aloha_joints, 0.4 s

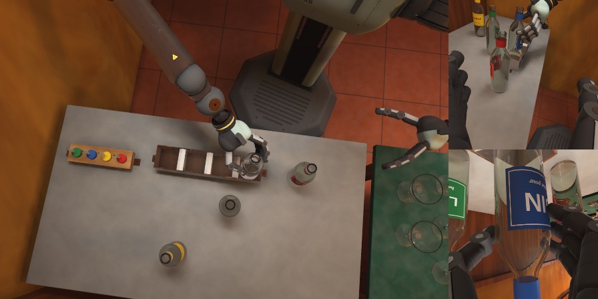R joints 96 47 -114 118 -21 -6 -3, 534 -15 170, 31 69 -66, -91 41 0, 56, tips 0 -38 144, 23 33 146, 0 36 146, -23 30 146. L joints -41 39 55 132 -68 37 139, 343 287 255, 47 -85 -22, -86 -50 9, 126, tips 0 76 145, 23 -74 147, 0 -74 147, -23 -74 147. Torso joints 722. Base. Camera 718 -20 1169, -18 -8 -98, -41 91 0
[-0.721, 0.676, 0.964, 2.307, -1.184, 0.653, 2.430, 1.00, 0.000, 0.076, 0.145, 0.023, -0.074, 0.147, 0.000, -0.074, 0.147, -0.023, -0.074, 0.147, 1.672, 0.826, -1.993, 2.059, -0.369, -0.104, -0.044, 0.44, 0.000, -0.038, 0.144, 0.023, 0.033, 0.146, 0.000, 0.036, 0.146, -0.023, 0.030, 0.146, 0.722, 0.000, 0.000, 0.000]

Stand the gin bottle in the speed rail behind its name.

[-0.722, 0.675, 0.964, 2.307, -1.184, 0.653, 2.429, 1.00, 0.000, 0.076, 0.145, 0.023, -0.074, 0.147, 0.000, -0.074, 0.147, -0.023, -0.074, 0.147, 1.624, 0.812, -2.026, 2.028, -0.312, -0.119, -0.095, 0.33, 0.000, -0.005, 0.135, 0.023, 0.016, 0.143, 0.000, 0.018, 0.143, -0.023, 0.013, 0.142, 0.722, 0.000, 0.000, 0.000]
